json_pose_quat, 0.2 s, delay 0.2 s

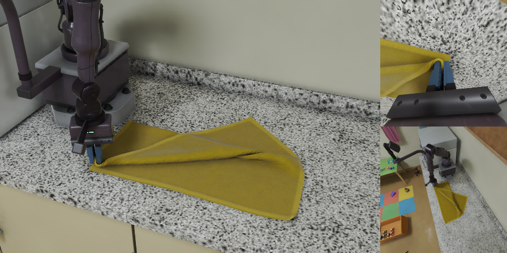R 152 -229 31, 0 0 -100, -88 -47 0, 6. Camera 736 -1014 750, -33 76 -56, 92 39 -1
{"arm": {"position": [0.152, -0.229, 0.031], "rotation": [0.001, -0.858, 0.514, 0.000], "gripper": 0.006}}

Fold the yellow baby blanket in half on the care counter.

{"arm": {"position": [0.151, -0.228, 0.028], "gripper": 0.020}}
